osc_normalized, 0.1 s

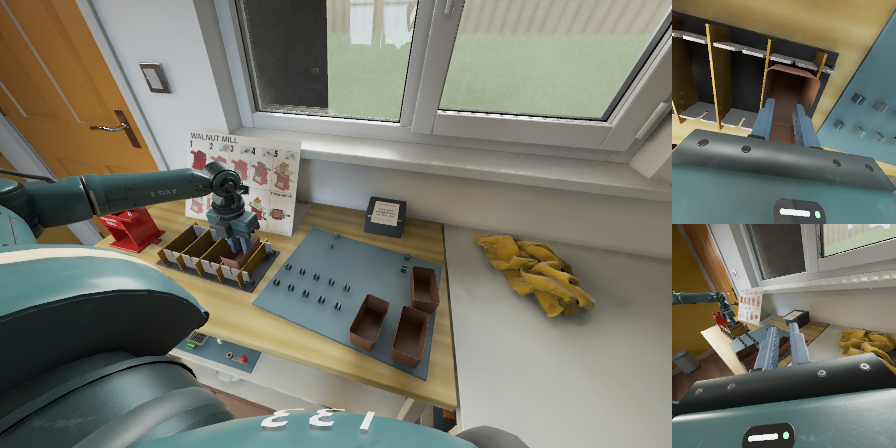R 428 -239 1062, 49 87 0, 87 -49 0, 16. L 368 495 867, -1 4 -100, 21 -98 -4, 27. Base. Head 31 39. Camera 103 44 1325, 67 40 -63, 51 -86 0

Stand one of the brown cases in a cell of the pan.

[0.000, 0.000, 0.000, 0.000, 0.000, 0.000, 0.70, 0.000, 0.001, -0.043, 0.000, 0.000, 0.000, 0.50, 0.000, 0.000, 0.000, 0.000, 0.000]
